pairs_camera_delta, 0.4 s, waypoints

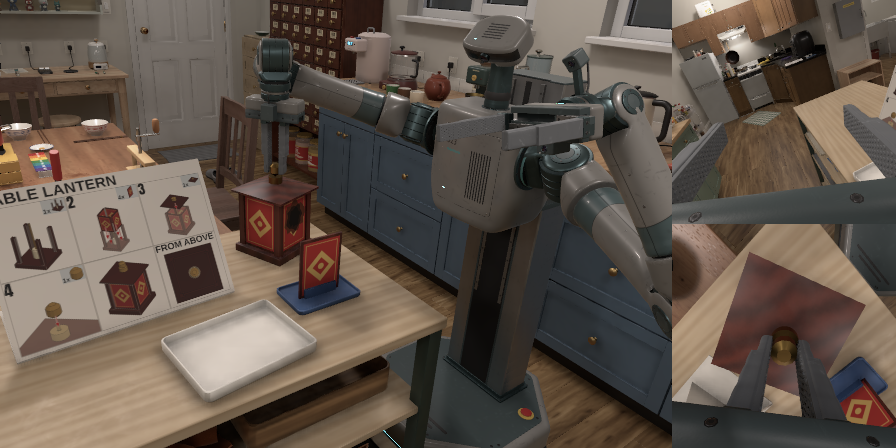R -146 -136 1261, -5 91 42, 95 17 -27, 27. L 188 -119 707, -91 21 -37, -41 -22 89, 128. Base. Camera 626, 4 -91 -42

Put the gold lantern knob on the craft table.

R: position x=+4 y=-25 z=-17 rotation rx=+0.0 ry=-2.9 rz=-1.3 grip=-8 | L: position x=+1 y=+0 z=+0 rotation rx=-0.1 ry=+0.0 rz=+0.0 | base forward=+0 left=+0 turn_left=+0.0
